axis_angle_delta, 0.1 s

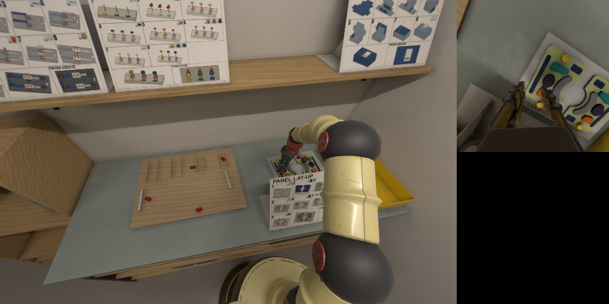R 658 -8 88, 1 0 -100, 83 -56 1, 38. Base. Camera 55 205 905, 63 12 -77, 19 -98 0

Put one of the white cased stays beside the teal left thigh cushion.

position: -1.0 5.7 1.1; rotation: -0.04 0.13 -0.99 4.0
base: 0.0 0.0 0.0
